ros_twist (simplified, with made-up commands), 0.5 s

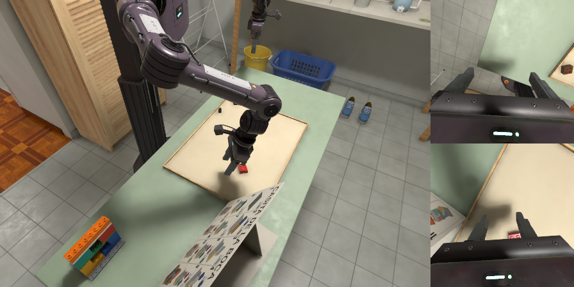R 403 -410 81, -32 -9 -94, -29 96 1, 54. L 404 280 177, 0 0 -100, 0 -100 0, 110. Base. Camera 478 -962 795, -14 66 -74, 97 22 1

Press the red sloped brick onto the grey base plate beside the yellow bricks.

right_twist: {linear: {x: 0.102, y: 0.082, z: -0.036}, angular: {x: -0.02, y: 0.02, z: 0.20}}
right_gripper: {position: 0.054}
left_twist: {linear: {x: -0.001, y: 0.002, z: 0.000}, angular: {x: 0.00, y: 0.00, z: 0.00}}
left_gripper: {position: 0.110}
cmd_vel: {linear: {x: 0.000, y: 0.000}, angular: {z: 0.000}}
